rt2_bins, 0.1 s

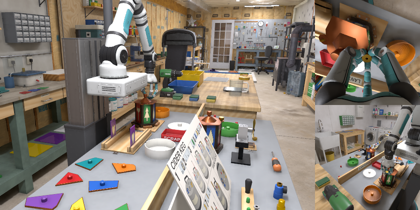R 117 365 176, 0 -11 -99, 58 81 -9, 19, tips 0 -18 147, 16 -5 146, 11 12 145, -10 14 147, -18 -7 146. Base. Camera 661 -1177 554, -29 92 -26, 95 30 1

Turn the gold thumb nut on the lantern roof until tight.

0 128 128 128 129 123 88 249 128 128 128 128 128 128 128 128 128 128 128 128 128 128 128 128 128 128
